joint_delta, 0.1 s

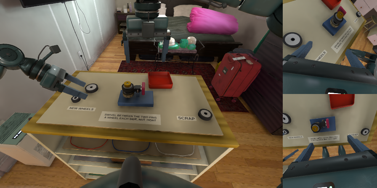R joints 118 15 -97 73 -64 98 -122, 491 -47 234, 0 0 -100, 0 -100 0, 110. L joints 65 61 -55 100 113 -72 -29, 481 198 118, 12 -71 -70, -90 -37 23, 110. Torso joints 258. Base. Head -4 42. Camera 113 -6 412, 74 -5 -67, -7 -100 0

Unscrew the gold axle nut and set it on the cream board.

L603409400445491453378500 B500500500
